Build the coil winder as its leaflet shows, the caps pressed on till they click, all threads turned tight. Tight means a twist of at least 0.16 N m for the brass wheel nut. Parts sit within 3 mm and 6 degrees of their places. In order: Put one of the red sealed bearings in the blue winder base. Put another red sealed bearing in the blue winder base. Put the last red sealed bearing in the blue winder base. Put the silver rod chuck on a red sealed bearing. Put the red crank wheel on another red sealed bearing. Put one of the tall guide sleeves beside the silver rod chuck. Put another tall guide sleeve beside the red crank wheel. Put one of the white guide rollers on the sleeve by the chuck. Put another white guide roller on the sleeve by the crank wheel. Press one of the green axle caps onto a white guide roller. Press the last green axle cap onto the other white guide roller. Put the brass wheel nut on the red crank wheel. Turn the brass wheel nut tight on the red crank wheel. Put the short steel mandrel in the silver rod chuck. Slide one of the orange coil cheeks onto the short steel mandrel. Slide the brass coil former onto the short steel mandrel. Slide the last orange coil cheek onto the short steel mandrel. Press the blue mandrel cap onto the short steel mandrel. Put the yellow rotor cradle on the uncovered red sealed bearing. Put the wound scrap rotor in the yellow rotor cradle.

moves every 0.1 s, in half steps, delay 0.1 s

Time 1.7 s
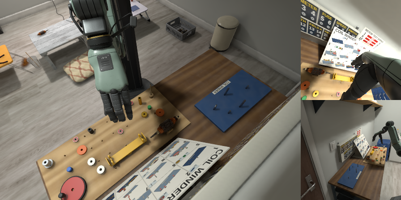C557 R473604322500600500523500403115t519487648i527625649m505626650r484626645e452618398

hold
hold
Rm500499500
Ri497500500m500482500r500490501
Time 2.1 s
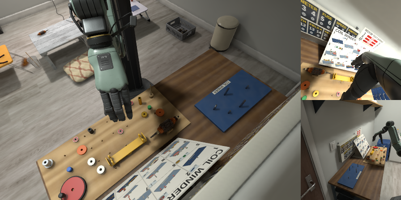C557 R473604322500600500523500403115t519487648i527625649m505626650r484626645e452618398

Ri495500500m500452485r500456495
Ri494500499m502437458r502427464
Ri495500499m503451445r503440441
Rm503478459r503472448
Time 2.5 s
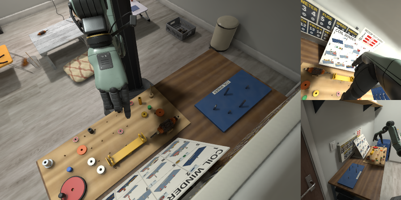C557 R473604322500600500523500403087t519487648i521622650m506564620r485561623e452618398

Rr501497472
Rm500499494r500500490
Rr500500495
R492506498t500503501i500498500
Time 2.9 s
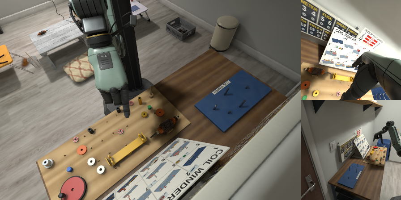C557 R473604322500600500523500403080t520487647i520620650m508552590r487548581e452618398

R480514495t500507501i500495500
R466522493500502500500t500509501i500493499
R452532489500506500500t500510500i500496498
R445538485500506500500t500510500
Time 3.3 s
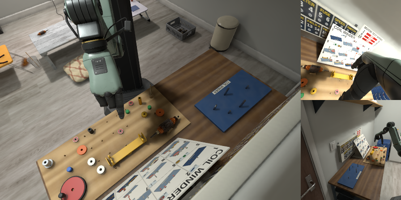C557 R467608321500600500522500402066t520496649i520610652m508552589r487548580e450619400

R441540485500506500500t500510500i500496499
R438542486500508500500t500510500i500493500
R436544485500510500500t500510496i500490496
R437544484499510502500t500511489i500490490
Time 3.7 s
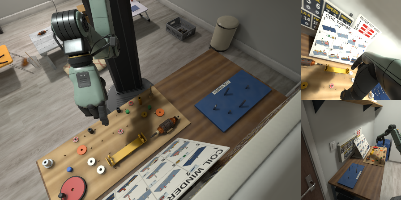C557 R454617318501600500517500401050t520508649i520604650m508552589r487548580e444622405

R437542484499510502500t501510484i501491485
R438542486499510502500i502492485
R438542486497508501500t502506490i502491491
R437544484498508499500t501507495i501491497
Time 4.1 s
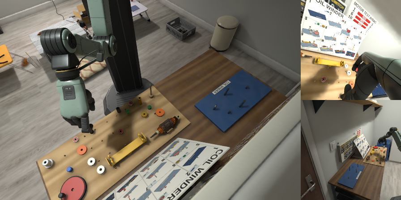C557 R440627314500600500509500400031t521521633i522590632m508552589r487548580e440623409

R437544484500510500500t501510497i501495499
R439544484499510502500t500509499i501495500
R439544484499510502500t500506500i500496500
R441544485499508502500t500496500i500496500
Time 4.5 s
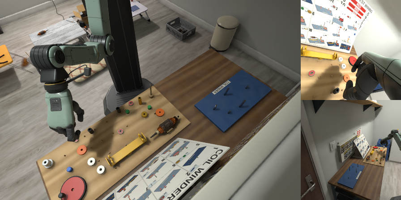C557 R425637310501600500502500400016t522532628i523582630m508552589r487548580e436624412

R444546487499508502500t501501498i502491497m500500497r500501498
R452546489499506502500t500499500i500499500m500500501r500501500
R462542491499504502500t500503501m500500501r500500501
R475534493497504501500t500502501
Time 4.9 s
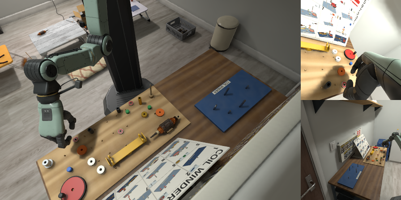C557 R414647308500600501497501400013t522532628i524576630m508552589r487549579e433624413

R486530496
R494520499i500501500
R497508501
hold
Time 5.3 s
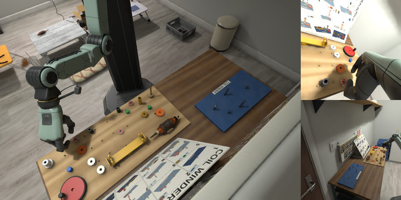C557 R411653307500600500496500400012t522534629i523579630m508552589r487549580e432625414

hold
R502522501502502501500
R501544503
R499546502
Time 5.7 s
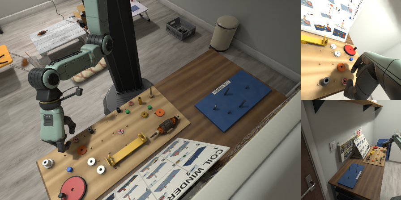C557 R411656307500600501495501400013t522534629i523579630m508552589r487549580e433625415

R499538502
R501528503
R501520503
R500510500
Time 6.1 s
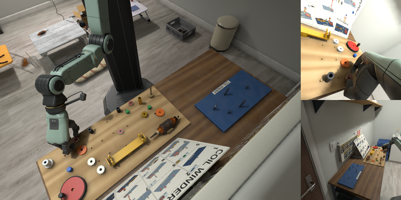C557 R411664307500600501495501400013t522534629i523579630m508552589r487549580e433626417

hold
R500500500
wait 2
R501500498
R501500494
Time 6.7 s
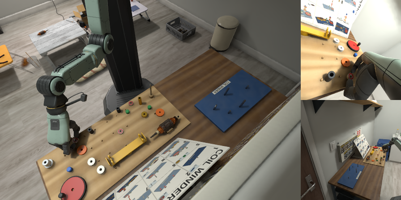C557 R411665307500600500495500400013t522534629i523579630m508552589r487549580e433626417

hold
hold
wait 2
Rt500503500i500497500
Rt500505500i501495500
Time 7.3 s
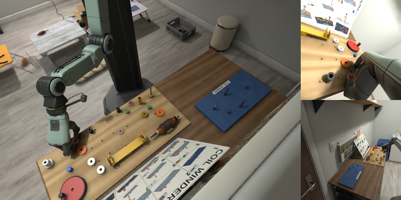C557 R411665307500600500495500400013t522534629i523579630m508552589r487549580e433626417

hold
Rt500501500i500498500
Rt500499499i500499499m500500499r500500499
Rt500501498i500497498m500500496r500500496
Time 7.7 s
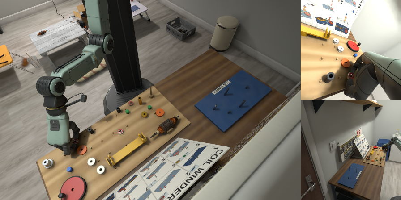C557 R411665307500600500495500400008t522537629i524576631m508552589r487549580e433626417

R500490500
R500474500t500503499i500497499m500500496r500500496
R510456502m500500496r500500497
R529442505500496500500m500500496r500500497
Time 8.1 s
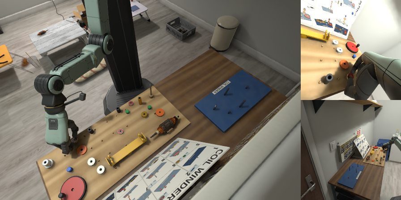C557 R411661307500600500495500400007t522537628i524574630m508552585r487549575e433625416

R556444509500494500500t500503500m500500496r500500497
R584458513501494498500m500500496r500501497
R601476517503494499500t501503499i501497500m500501497r500501497
R606488519502492501500r500501498
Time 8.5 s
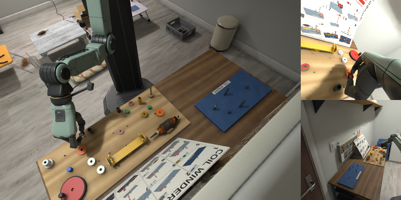C557 R426650309500600500499500400007t522537629i524574630m508552579r487549571e436626417

R606496519500490500500r500501498
R606500519501490498500t500504499i500496499
R606502519501492498500
R607500517501492498500
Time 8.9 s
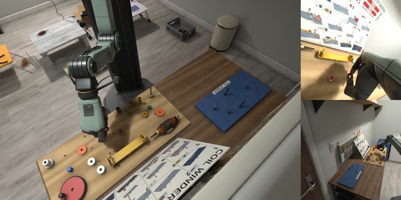C557 R449650313499600500506500400007t523537629i524574631m508553578r487550569e443627421

R607500517501490498500
R606500519501488498500
R606500519501488498500
R607500517499490497500
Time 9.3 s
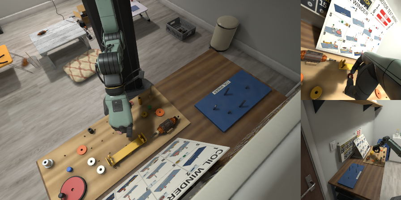C557 R474650317499600501513501401007t522537629i524574631m508553578r487550569e448628423

R607500517499490497500
R606500519500490500500
R606500519500488500500
R607498517501488498500
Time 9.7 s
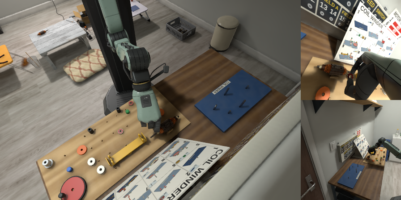C557 R498650321499600500521500402007t522537629i524574631m508553578r487550569e454627422

R604500518501490498500
R604500518501490498500
R606500519501490498500
R607498517499490497500
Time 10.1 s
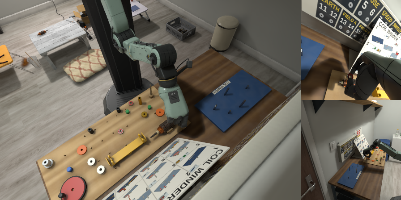C557 R521650325499600501529501404007t522537629i524574631m508553578r487550569e462625419

R607498517499490497500
R604498518500490500500
R606500519500492500500
R606500519499492497500
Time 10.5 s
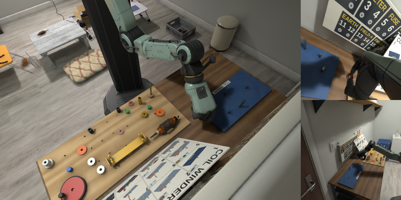C557 R546650330499600501536501407007t522537629i524574631m508553578r487550569e473621415

R606502519499492497500
R602506517499492497500
R590512516499494497500
R569518513501496498500
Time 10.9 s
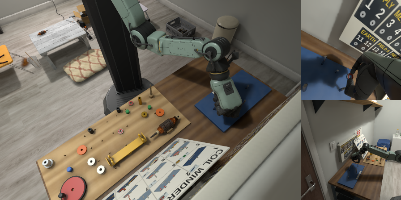C557 R569651334499600501541501409007t522537629i524574631m508553578r487550569e486614412

R545522508
R523524502499498497500
R507520499
hold
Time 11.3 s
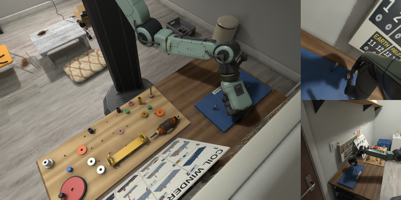C557 R578656335499600501543501410007t522537629i524574631m508553578r487550569e493610411

R498502499
hold
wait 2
R498500499
R498502499
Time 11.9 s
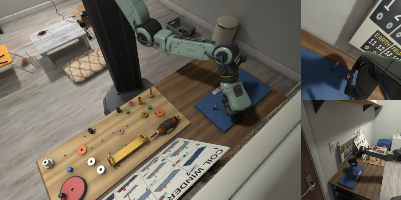C557 R578657335500600501543501410007t522537629i524574631m508553578r487550569e492610411

R498506499
R500510500
R500510500
R500508500
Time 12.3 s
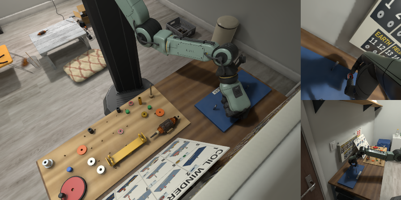C557 R578658335500600501543501410007t522537629i524574631m508553578r487550569e492611411

R500508500
R500510500
R500512500
R500514500499500502500
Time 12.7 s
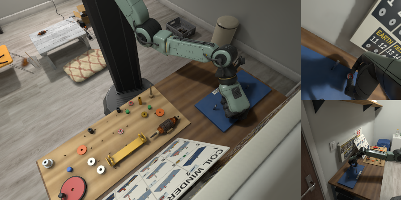C557 R578660335500600500543500410007t522537629i524574631m508553578r487550569e492611411

R500514500
R500512500
R500510500
R500510500
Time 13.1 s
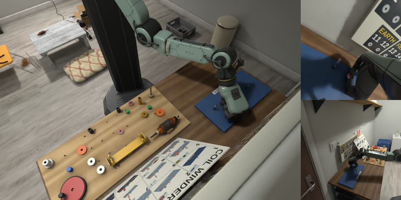C557 R578662335499600500543500410007t522537629i524574631m508553578r487550569e492611411

hold
hold
hold
Rt501503499i500497498
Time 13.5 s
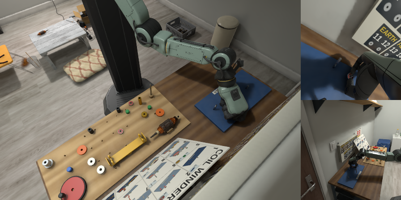C557 R578663335499600500543500410007t522537629i524574631m508553578r487550569e492611411

R500500500t500501500i500499500
Rt500499500i500501500
hold
Rt500498500i500501500
R500496500i500501500
R500484500t500496500i499504500m500500501r500500501
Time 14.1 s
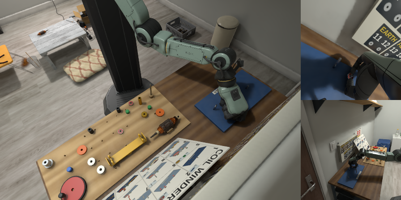C557 R578663335499600500543500410009t522536629i524575631m508553578r487550569e492611411

R497470501t500497500m500499506r500499505
R489458499t500499500i500503499m500499508r500498507
R476452495m500500507r500499507
R447454490m500500505r500499505
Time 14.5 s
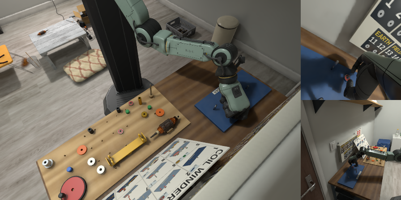C557 R577657335500600500543500410013t522533629i523579631m508552584r487549573e492611411

R417464488500502500500m500500503r500500504
R401478484m500500502
R396492482502502501500
R396500482
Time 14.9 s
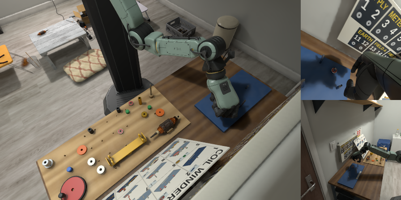C557 R561649332500600499542499409013t522534629i523579630m508552589r487549579e482617413

R396504482
R396504482501502503500
R398504483
R397504484500502500500
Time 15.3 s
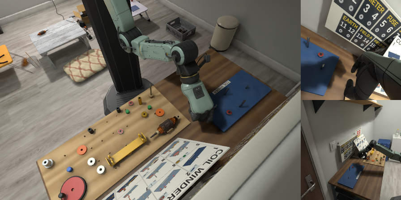C557 R537649328500600500541500409013t522534629i523579630m508552589r487549580e469622416

R397504484500504500500
R398502483
R398502483
R398504483501502503500
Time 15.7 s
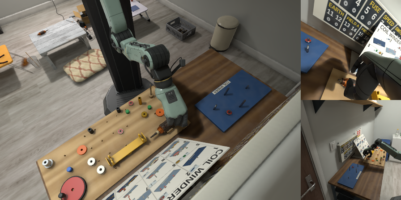C557 R514649325501600500539500408013t522534629i523579630m508552589r487549580e459626420

R398504483
R398502483500502500500
R397504484500504500500
R398504483
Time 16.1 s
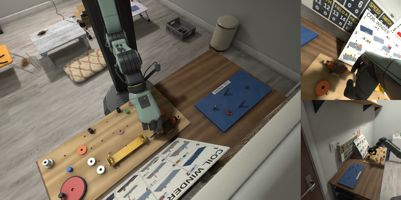C557 R491650321501600500538500408013t522534629i523579630m508552589r487549580e451627422

R399504483
R406506484
R417508488
R438510491
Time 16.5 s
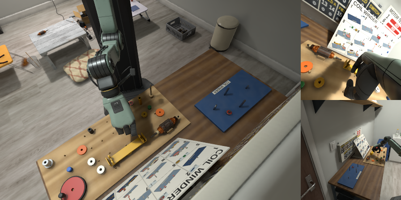C557 R469651317501600500537500407013t522534629i523579630m508552589r487549580e446628422

R459510494499502502500
R479506497
hold
hold
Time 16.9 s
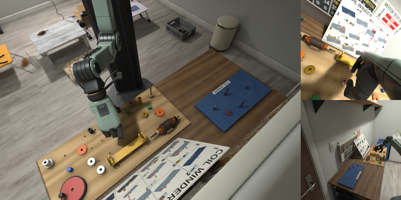C557 R459653316501600500537500407013t522534629i523579630m508552589r487549580e443628422

hold
R500522500
R500542500
R502542501
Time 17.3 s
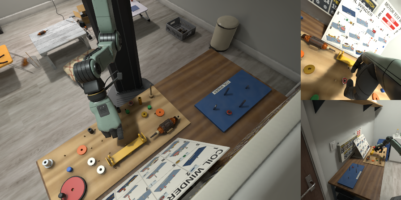C557 R459655316500600500537500407013t522534629i523579630m508552589r487549580e443628423

R501534498500500500500
R501526498
R500520500
hold
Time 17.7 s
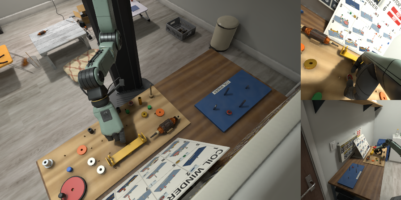C557 R459663316500600500537500407013t522534629i523579630m508552589r487549580e443628425

hold
R500500500
hold
Rt500502500i500498500
Rt500505500i500495500
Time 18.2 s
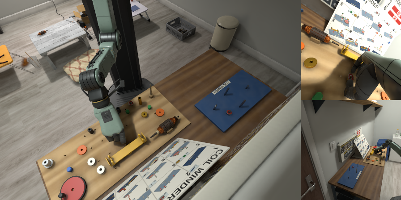C557 R459664316500600500537500407013t522534629i523579630m508552589r487549580e443628425

hold
Ri500495500
Rt500497500i500499500
Rt501499499i501498499m500500499r500500499
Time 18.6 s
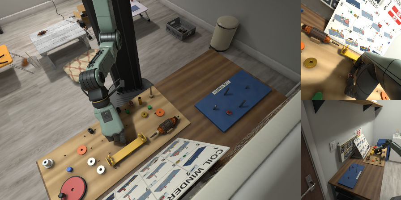C557 R459664316500600500537500407007t522537629i524575631m508552589r487549580e443628425

R500498500t501501498i501497498m500500496r500500496
R502484501t501503499i501496499
R504466502i500497499m500500496r500500496
R516450503t500503499m500500496r500500497
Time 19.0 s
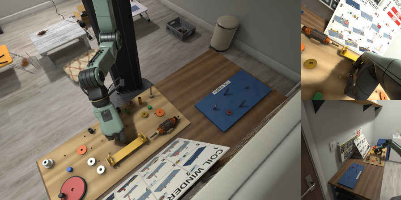C557 R459662316500600500537500407007t523536628i524574630m508552585r487549576e443628425

R534442507500498500500t500503499i500497499m500500496r500500497
R562448514500496500500m500500496r500501497
R587464521502494501500
R600480523502494501500t500504499i501496499m500501498r500501498
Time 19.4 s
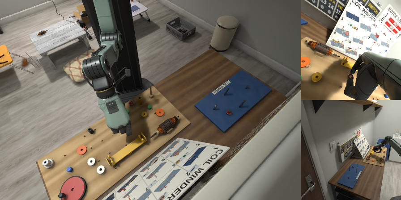C557 R469650318500600499538500408007t523537628i524573631m508553580r487549572e445628423

R602490522501494498500r500501498
R602498524501494498500
R601500525500494500500m500500499
R603500525501492498500
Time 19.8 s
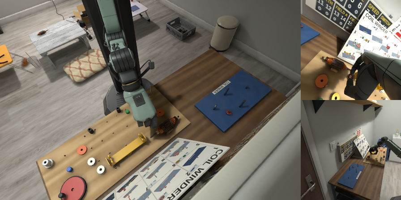C557 R492649324499600500542501409007t523537629i524573631m508554579r487551570e451628423

R603498525499492497500
R602498524499494497500
R602500524501494498500
R603500525500492500500
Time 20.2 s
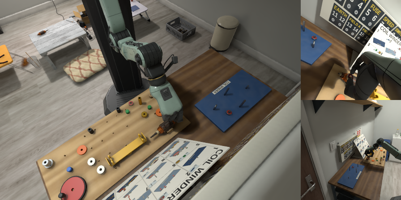C557 R515649329500600500547500412007t523537629i524573631m508553578r487551570e457627422

R603498524500492500500
R602498524501494498500
R602500524499494497500
R602500524499494497500
